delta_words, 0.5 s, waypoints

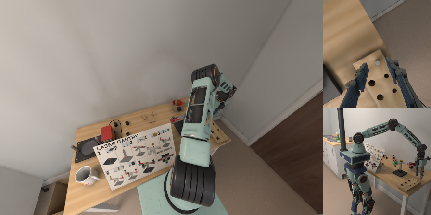R 422 686 604, -2 99 12, 99 0 13, 48. Base. Camera 784, 0 71 70, 100 0 0

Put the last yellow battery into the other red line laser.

R down 34 tipaway 0 close 18 B500500500
